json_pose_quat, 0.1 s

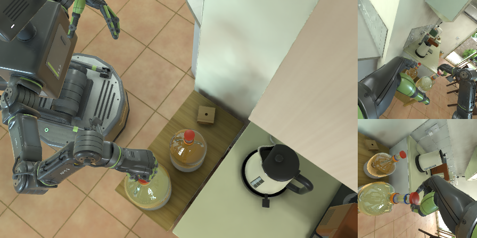R 526 -395 385, 17 -37 -91, 90 44 -1, 21, tips 14 22 124, 15 70 125, 7 45 63, -11 43 56, -22 42 51. L 322 -73 542, 19 -88 -43, -96 -25 10, 96, tips 15 12 123, 21 -106 124, 4 -106 125, -13 -107 122, -28 -104 102. Base. Camera 653 -532 1399, -6 30 -95, 98 20 0
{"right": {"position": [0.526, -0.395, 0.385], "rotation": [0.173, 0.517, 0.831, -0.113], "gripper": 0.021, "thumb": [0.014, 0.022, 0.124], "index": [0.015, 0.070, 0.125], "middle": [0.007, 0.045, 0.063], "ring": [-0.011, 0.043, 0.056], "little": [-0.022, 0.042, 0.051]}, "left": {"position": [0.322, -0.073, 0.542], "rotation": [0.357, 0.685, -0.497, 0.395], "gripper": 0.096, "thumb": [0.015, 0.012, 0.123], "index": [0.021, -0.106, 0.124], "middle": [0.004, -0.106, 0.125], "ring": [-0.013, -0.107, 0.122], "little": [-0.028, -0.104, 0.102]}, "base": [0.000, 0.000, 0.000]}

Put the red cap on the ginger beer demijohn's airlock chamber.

{"right": {"position": [0.518, -0.391, 0.381], "gripper": 0.006, "thumb": [0.015, 0.039, 0.120], "index": [0.017, 0.052, 0.120], "ring": [-0.011, 0.043, 0.055], "little": [-0.021, 0.041, 0.051]}, "left": {"rotation": [0.356, 0.685, -0.497, 0.396]}}
